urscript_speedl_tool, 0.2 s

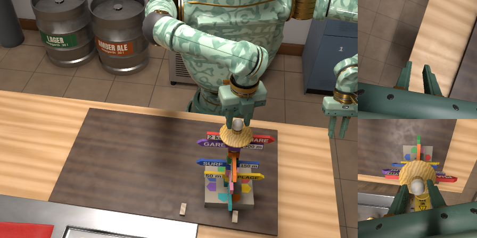R 152 778 701, 0 100 0, 98 0 20, 38. L 502 974 826, -2 94 -35, -100 0 6, 24. Base. Camera 1890, 0 74 68, 100 1 0

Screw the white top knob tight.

speedl(in_tool([-0.002, -0.001, 0.003, -0.01, 0.00, -2.14]), a=5) # right
rq_move(167) # right
speedl(in_tool([0.000, 0.000, 0.000, 0.00, 0.00, 0.00]), a=5) # left
rq_move(200) # left
set_base([0.000, 0.000, 0.00])
